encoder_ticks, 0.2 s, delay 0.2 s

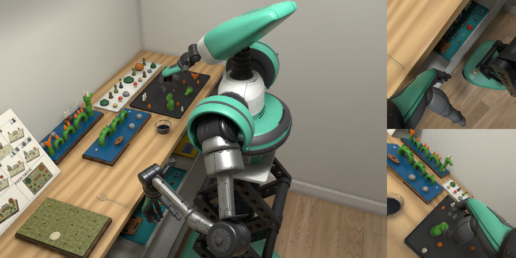R joints -13 65 14 131 54 -65 24, 423 -305 112, 5 1 -100, 98 18 5, 32, tips 15 23 124, 23 70 126, 6 70 125, -10 40 66, -21 39 60. L joints -34 44 9 140 45 -95 13, 180 268 -28, -61 10 -78, -74 26 61, 96, tips 15 12 123, 21 -106 124, 4 -106 125, -13 -107 122, -28 -104 102. Torso joints 292. Base. Camera -190 1032 1035, 27 -74 -62, -94 -35 1
1902,2789,2210,3541,2660,1309,2319,32,15,23,124,23,70,126,6,70,125,-10,40,66,-21,39,60,1658,2554,2146,3641,2558,972,2194,96,15,12,123,21,-106,124,4,-106,125,-13,-107,122,-28,-104,102,292,0,0,2048

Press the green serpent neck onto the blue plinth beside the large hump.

1886,2787,2222,3541,2660,1311,2313,32,15,23,124,23,70,126,6,71,125,-10,40,66,-21,39,59,1658,2555,2148,3643,2559,971,2195,96,15,12,123,21,-106,124,4,-106,125,-13,-107,122,-28,-104,102,291,0,0,2048
